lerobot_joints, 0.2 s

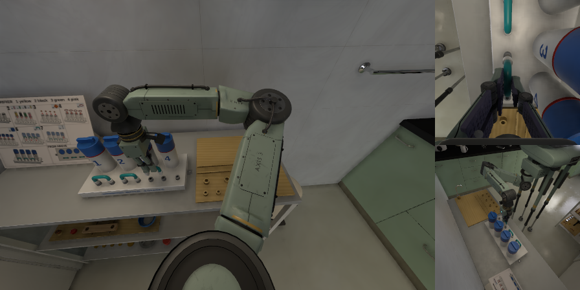R joints 32 107 -77 119 111 -93 0, 571 206 128, 0 0 -100, 100 0 0, 11. Torso joints 615. Base. Head -5 45. Camera 237 -7 547, 71 -6 -71, -9 -100 0
{"j1.pos": 31.9, "j2.pos": 106.9, "j3.pos": -77.3, "j4.pos": 119.1, "j5.pos": 110.8, "j6.pos": -92.6, "j7.pos": -0.4, "grip.pos": 9, "t1.pos": 615.1, "forward.pos": 0.0, "left.pos": 0.0, "turn_left.pos": 0.0, "pan.pos": -5.0, "tilt.pos": 44.9}

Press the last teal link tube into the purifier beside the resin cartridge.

{"j1.pos": 32.0, "j2.pos": 105.9, "j3.pos": -78.5, "j4.pos": 119.9, "j5.pos": 109.4, "j6.pos": -91.9, "j7.pos": -0.6, "grip.pos": 0, "t1.pos": 615.1, "forward.pos": 0.0, "left.pos": -0.1, "turn_left.pos": 0.0, "pan.pos": -4.9, "tilt.pos": 44.9}
